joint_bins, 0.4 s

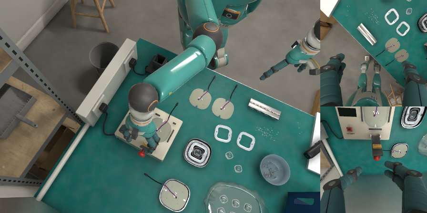R joints 126 36 98 54 89 87 69, 598 -592 267, 23 -15 -96, 66 75 4, 51, tips 0 -35 145, 12 33 147, -12 33 147. L joints 128 35 -68 77 -77 103 -17, 507 -23 287, 0 0 -100, 0 -100 0, 126, tips 0 75 145, 12 -74 147, -12 -74 147. Torso joints 393. Camera 752 -604 990, -33 15 -93, 31 95 4

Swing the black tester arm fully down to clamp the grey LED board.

117 138 133 103 134 115 157 102 128 128 128 128 128 128 128 128 128 128 128 128 128 128 128 128 255 128 128 128 128 128 128 128 128 128 128
